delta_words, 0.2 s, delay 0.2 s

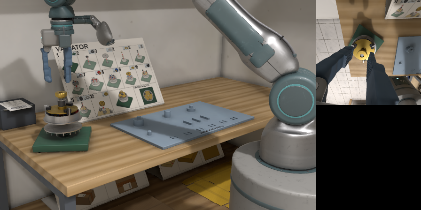R -280 258 1154, 1 100 -1, 93 0 37, 40. Base. Camera 460, 0 28 96, 100 -1 0

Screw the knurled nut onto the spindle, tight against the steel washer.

R right 1 down 2 near 3 ccw 32 tipleft 1 open 3 B500500500
